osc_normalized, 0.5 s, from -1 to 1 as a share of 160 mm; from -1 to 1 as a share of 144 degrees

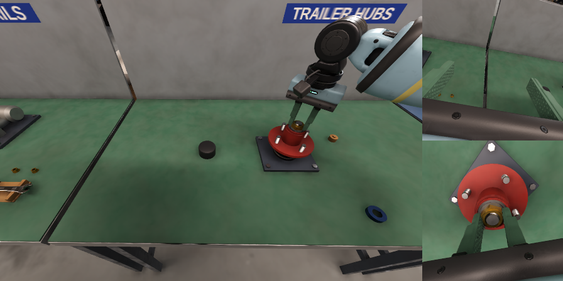R 573 -242 137, 1 -1 -100, 60 80 0, 29. L 330 445 390, 92 -9 -38, -9 -100 2, 110. Base. Camera 207 2 430, 70 1 -71, 2 -100 0

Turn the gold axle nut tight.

[-0.003, -0.002, 0.001, 0.005, 0.002, -0.413, 1.00, 0.000, 0.000, 0.000, 0.000, 0.000, 0.000, -1.00, 0.000, 0.000, 0.000]
